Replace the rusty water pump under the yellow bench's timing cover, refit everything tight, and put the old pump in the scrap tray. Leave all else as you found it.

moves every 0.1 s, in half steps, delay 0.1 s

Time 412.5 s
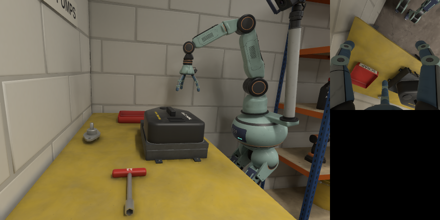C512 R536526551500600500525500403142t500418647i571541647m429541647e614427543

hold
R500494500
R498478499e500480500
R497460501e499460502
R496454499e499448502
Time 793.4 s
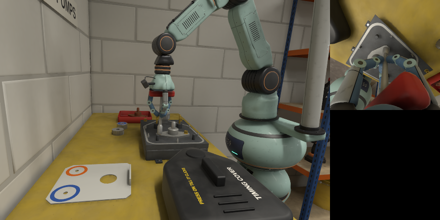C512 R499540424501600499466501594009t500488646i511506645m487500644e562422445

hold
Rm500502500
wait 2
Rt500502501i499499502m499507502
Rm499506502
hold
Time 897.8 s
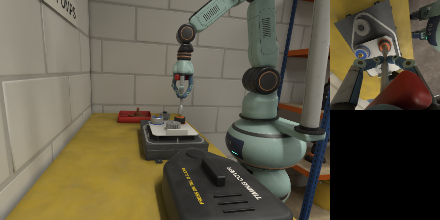C512 R521525453501600500581499442006t500489645i509505645m490505646e590411456

Rt498517490
R500500500t498517490
R498502499t498517490
R497504498t498517490i480489485
R498504499t498517490
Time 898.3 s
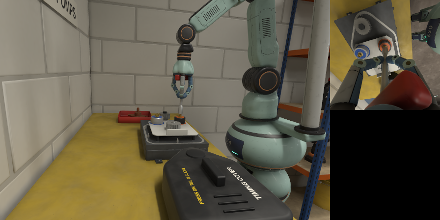C512 R521525453501600500581499442006t500489645i509505645m490505646e590412456

R500502500t498517490
R500504500t498517490
R500508500t498517490
R500508500t498517490
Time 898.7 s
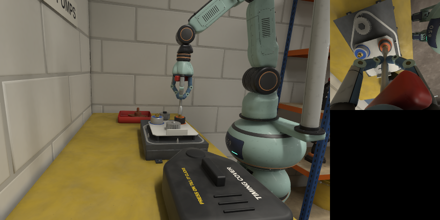C512 R520527452501600500581499442006t500489645i509505645m490505646e589412456

R500506500t498517490m521487484
Rt498517490
R500500500t498517490
R500500500499500502500t498517490
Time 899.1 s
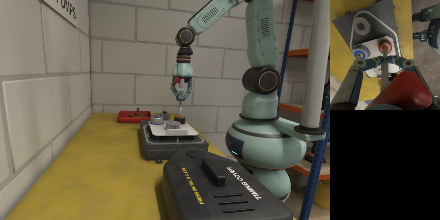C512 R520528452501600500581500442006t500489645i509505645m490505646e588412456

Rt498517490
Rt498517490
R500498500500506500500t498517490
R500500500500544500500t498517490
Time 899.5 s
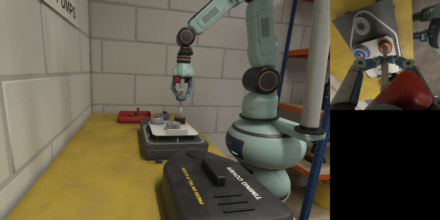C512 R520528453500600500581500441006t500489645i510505645m490505646e588412456

R500500500500586500500t498517490
R500500500500604500500t498517490
R500500500500608500500t498517490
R500500500500608500500t498517490
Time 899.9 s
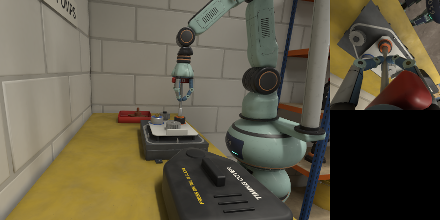C512 R520528453501600500531500405006t500489645i510505645m490505646e588412456

R500500500499610502500t498517490
R500502500499608502500t498517490
R500504500500610500500t498517490
R500506500500608500500t498517490
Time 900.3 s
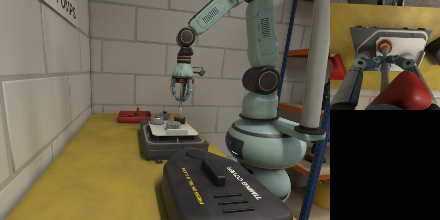C512 R521528453500600500460500408006t500489645i510505645m490505646e589412456

R500506500500608500500t498517490
R500506500500608500500t498517490i480490486
R500508500500608500500t498517490
R500508500500608500500t498517490
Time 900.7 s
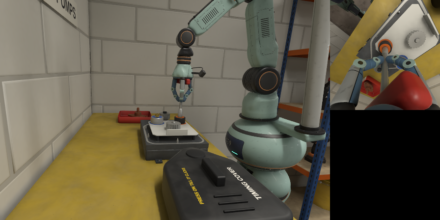C512 R521529453501600500406501467006t500489645i510505645m490505646e588412456

R500506500500610500500t498517490
R500506500500608500500t498517490
R500508500500608500500t498517490
R500508500502608501500t498517490
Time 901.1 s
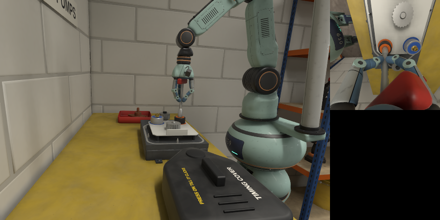C512 R521529452501600500417501555006t500489645i509505645m490505646e588412456

R500506500502600501500t498517490
R500506500500562500500t498517490
Rt498517490
Rt498517490m519488487
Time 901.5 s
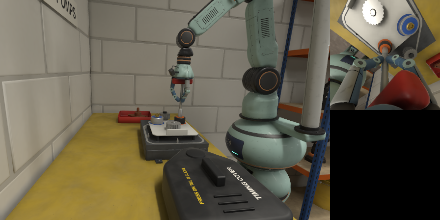C512 R520529452501600500460500592006t500489646i510505645m490505646e588412456

Rt498517490
R500506500502498501500t498517490
R500502500502480501500t498517490
R500496500501462503500t498517490
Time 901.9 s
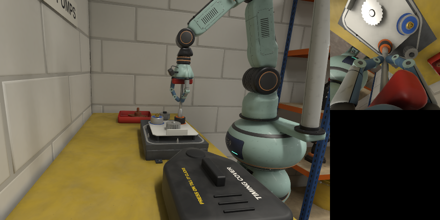C512 R520529452501600500458501591006t500489645i510505645m490506646e588412456

R500490500501470503500t498517490m522487484
R502482501t498517490
R500480500t498517490m522486484
R500484500t498517490
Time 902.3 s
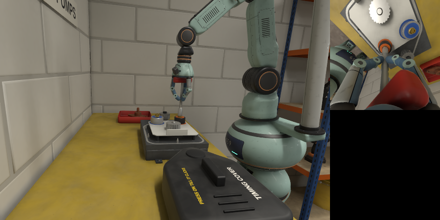C512 R521527452500600500444500583006t500489645i510505645m490506646e590412456

Rt498517490
R500496500t498517490
R500498500501500498500t498517490i480491486m521486484
Rt498517490
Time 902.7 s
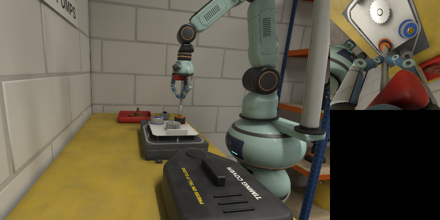C512 R521525452500600500444500583006t500489645i510505645m490505646e591411456

Rt498517490
R500496500500494500500t498517490
R500480500500464500500t498517490
R497464501500432500500t498517490
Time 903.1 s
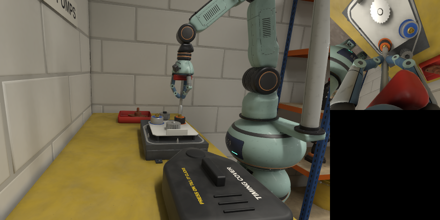C512 R521524452501600501439500580006t500489645i509505645m490505646e592411456

R491458499500410500500t498517490
R483462496500400500500t498517490
R472470495500396500500t498517490
R463480494500396500500t498517490
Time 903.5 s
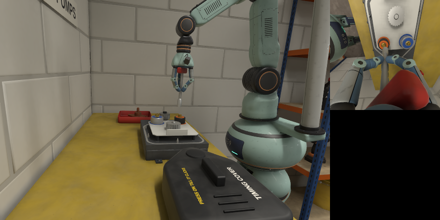C512 R519517452500600501405500532006t500489645i509505645m490505646e594411456

R454488493501396498500t498517490
R448496491501394498500t498517490
R446500490500396500500t498517490
R446500490500394500500t498517490
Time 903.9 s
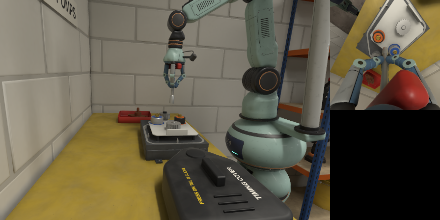C512 R507514450501600501416501446006t500489645i509505645m490505646e583413455

R451504490500396500500t498517490i480491487
R457512492499396502500t498517490
R467522495499398502500t498517490
R478530497500398500500t498517490
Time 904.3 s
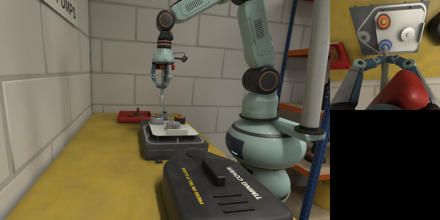C512 R497516448501600500479500402006t500489645i510505645m490505646e574416454

R487536498500404500500t498517490
R496536499500418500500t498517490
R500522500499452502500t498517490
R500506500499484502500t498517490
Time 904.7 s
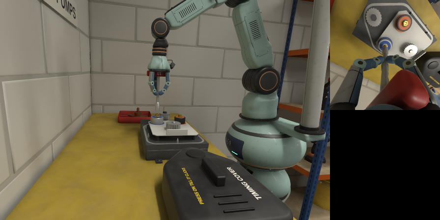C512 R495524448501600500543500410006t500489645i510505645m490505646e569418454

Rt498517490
Rt498517490
Rt498517490
R502504501t498517490
R503508502502500501500t498517490
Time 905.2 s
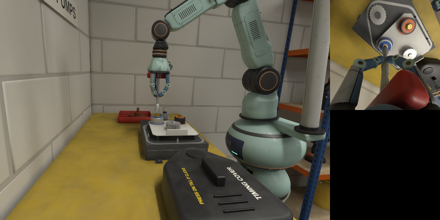C512 R494524448500600500546500411006t500489645i510505645m490505646e569418454

Rt498517490
R500502500t498517490
R500504500t498517490
R500506500t498517490
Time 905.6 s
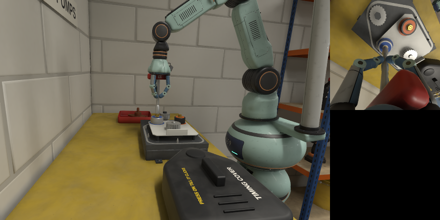C512 R495526448500600501546501411006t500489645i510505645m490505646e569418454

R500508500t498517490
R500506500t498517490
R500502500t498517490
R500500500t498517490
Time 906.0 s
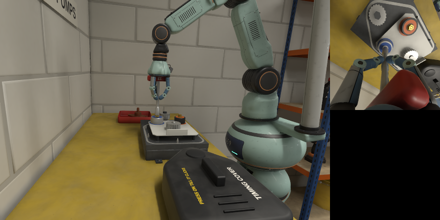C512 R495527448500600501546501411006t500489645i509505645m490506646e568419454

Rt498517490
Rt498517490
R500498500500508500500t498517490
R500500500500548500500t498517490
R500500500500592500500t498517490
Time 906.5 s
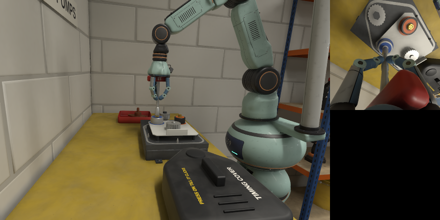C512 R495528448500600501539501408006t500489645i510505645m490506646e568419454

R502500501500614500500t498517490
R503500499500618500500t498517490i480491487
R501500498500616500500t498517490
R500500500500616500500t498517490m520486485
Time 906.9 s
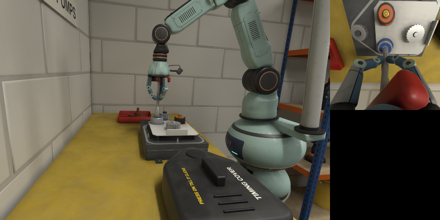C512 R495528448500600501447501415006t500489645i510505645m490506646e568419454

R500500500500616500500t498517490m521486484
R500500500499618502500t498517490
R500500500499618502500t498517490
R500498500500618500500t498517490m522485483
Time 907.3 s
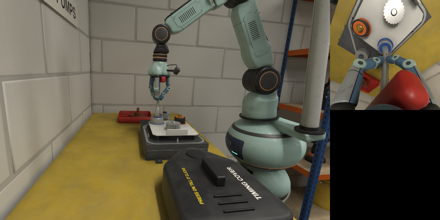C512 R495528448500600500401500486006t500489645i510505645m490506646e568419454

R500498500500620500500t498517490
R500500500502618501500t498517490
R500500500502618501500t498517490m521486484
R500498500500616500500t498517490i480492487
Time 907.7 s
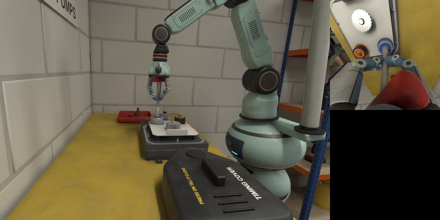C512 R495528448500600501427500569006t500489646i510505645m491505646e568419454

R499498502500618500500t498517490
R499500502502616501500t498517490
R500500500502618501500t498517490
R502498501500618500500t498517490
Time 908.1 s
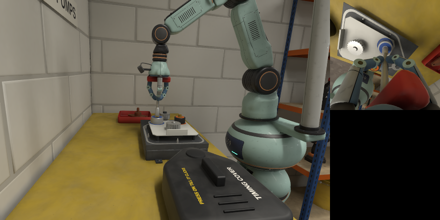C512 R495528448500600500508500600006t500489646i510505645m490505646e568419454

R501498503500618500500t498517490
R501500503502618501500t498517490m522485483
R502500501502616501500t498517490m521486484
R500498500500604500500t498517490m520487485
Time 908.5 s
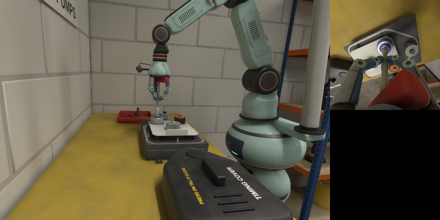C512 R495528448500600500582500557006t500489646i510505645m490505646e568419454

R500492500501550498500t498517490
R500486500501492498500t498517490m521486484
R502482501500474500500t498517490
R502484501500474500500t498517490
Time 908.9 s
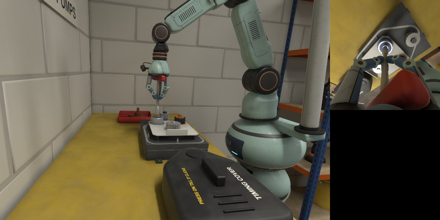C512 R495526448500600500589500546006t500489646i510505645m490505646e569418454

R500492500501444498500t498517490m520486485
R499498497501406498500t498517490
R501500498500388500500t498517490
R503498499500386500500t498517490m521486484
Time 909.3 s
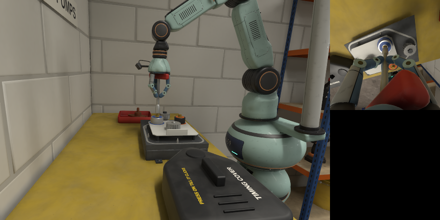C512 R495525448501600501557499582006t500489646i509505645m490505646e569418454

R502498501500386500500t498517490
R500500500500386500500t498517490
R500500500500386500500t498517490
R502498501500386500500t498517490
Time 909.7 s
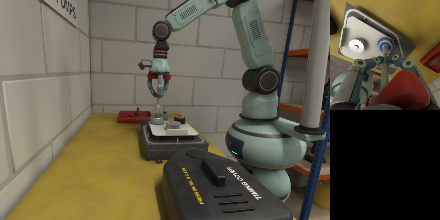C512 R495525448500600501463499593006t500489646i509505645m490505646e570418454

R502498501500388500500t498517490
R501498503500386500500t498517490
R499498502501386498500t498517490
R499500502501388498500t498517490
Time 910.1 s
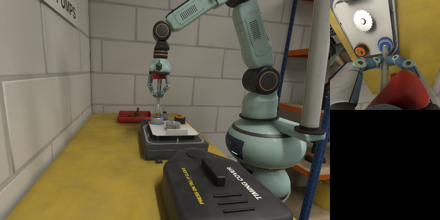C512 R495525448500600501405500533006t500489646i509505645m490505646e570418454

R500500500500386500500t498517490
R500498500500386500500t498517490
R500498500500388500500t498517490
R500500500501386498500t498517490
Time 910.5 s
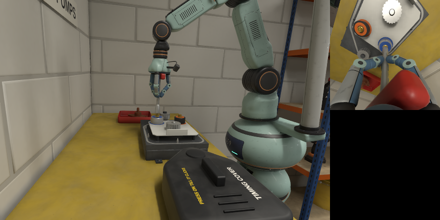C512 R495525448500600501409500459006t500489646i509505645m490505646e570418454

R499500502501386498500t498517490
R497498501500386500500t498517490
R500498500500386500500t498517490
R500500500500388500500t498517490
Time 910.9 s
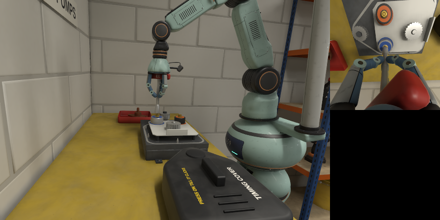C512 R495525448500600501482501402006t500489646i509505645m490505646e569418454

R498500499500386500500t498517490
R498498499500386500500t498517490
R501498498500386500500t498517490
R501498498500396500500t498517490
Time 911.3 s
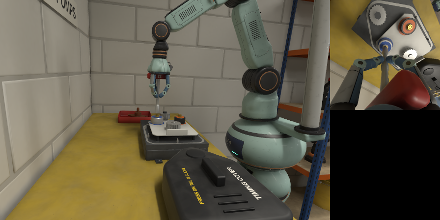C512 R495525448500600500563500423006t500489646i509505645m490505646e569418454

R500498500500434500500t498517490
R500500500500478500500t498517490
Rt498517490
Rt498517490
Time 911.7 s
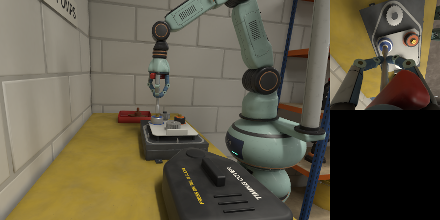C512 R495525448500600500583500445006t500489646i509505645m490505646e569418454

Rt498517490
R500502500t498517490
R499504502t498517490
R501506503t498517490
R500508500t498517490
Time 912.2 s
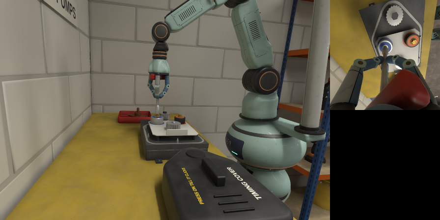C512 R495526448500600500583500444006t500489646i509505645m490505646e569418454

R500508500t498517490
R500506500t498517490
Rt498517490m520486485
Rt498517490
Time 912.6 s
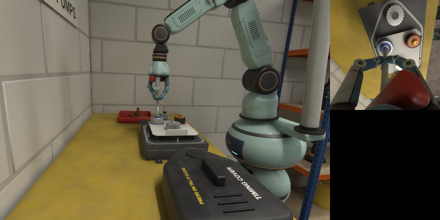C512 R495528448500600500583500444006t500489646i509505645m490505646e568419454

Rt498517490
Rt498517490m521486484
R500500500502506501500t498517490
R500500500502546501500t498517490
R502500501500588500500t498517490m519487486
R502500501500606500500t498517490m520487485
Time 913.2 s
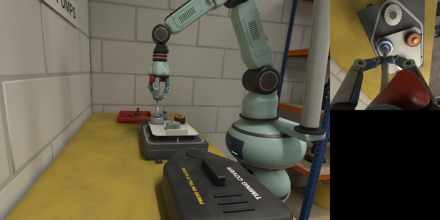C512 R495528448500600501567501426006t500489645i509506645m490505646e568419454

R502500501500608500500t498517490
R503500499500608500500t498516490m521486484
R503500499500610500500t498516490
R500500500500608500500t498516490m520486485
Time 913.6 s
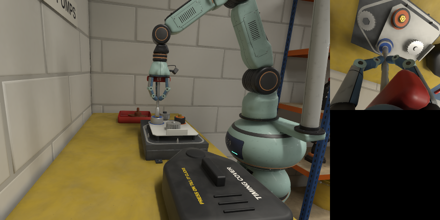C512 R495528448500600501492501400006t500489645i509506645m490506646e568419454

R500500500500610500500t498516490
R500500500500610500500t498516490m521486484
R500500500500610500500t498516490i480491486
R500498500500610500500t498516490
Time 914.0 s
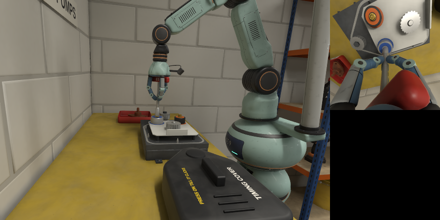C512 R495528448501600501421501439006t500489645i509506645m490506646e568419454

R500498500499608502500t498516490
R500500500499610502500t498516490
R500500500500610500500t498517490m522485483
R500498500500610500500t498516490
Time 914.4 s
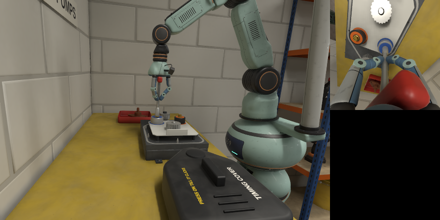C512 R495528448500600500402500517006t500489645i510506645m490505646e568419454

R500498500502610501500t498516490
R500500500502608501500t498516490
R500500500500608500500t498517490
R499498502500610500500t498517490m521486484
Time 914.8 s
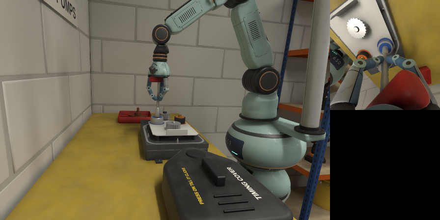C512 R495528448500600501446500584006t500489645i510505645m490505646e568419454

R499498502500610500500t498517490
R502500501500608500500t498517490
R502500501502610501500t498517490
R502498501502610501500t498517490m522486483
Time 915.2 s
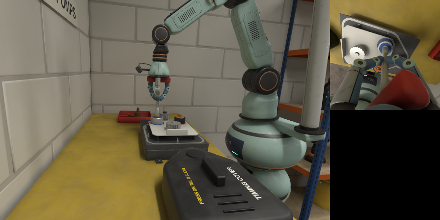C512 R495528448500600500516500599006t500489645i510505645m490505646e568419454

R502498501500608500500t498517490
R501500503500610500500t498517490
R499498502501598498500t498517490m521486484
R500492500501544498500t498517490m520487486
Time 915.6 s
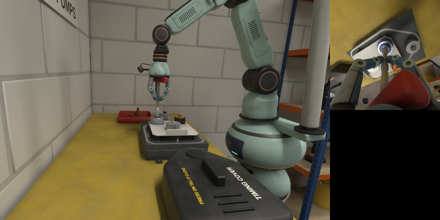C512 R495528448500600500589500546006t500489646i509505645m490505646e568419454

R502486501501488498500t498517490m520487485
R502482501500474500500t498517490m521487484
R502484501500474500500t498517490m522486483
R501490498501442498500t498517490m521486484
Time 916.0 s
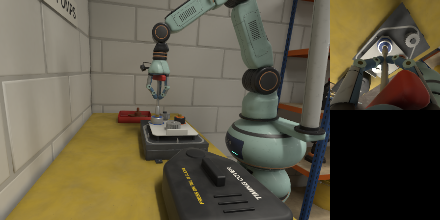C512 R495526448500600500588500547006t500489645i509505645m490505646e569418454

R499498497501406498500t498517490
R501500498500390500500t498517490
R503500499500388500500t498517490
R502498501500386500500t498517490
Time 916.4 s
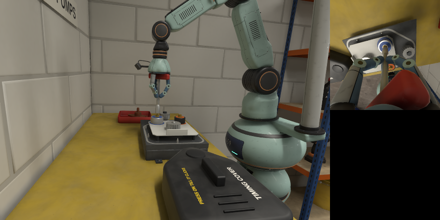C512 R495525448500600501547499588006t500489645i509505645m490505646e569418454

R500498500500386500500t498517490
R500498500500388500500t498517490
R502500501500388500500t498517490
R501500503500386500500t498517490
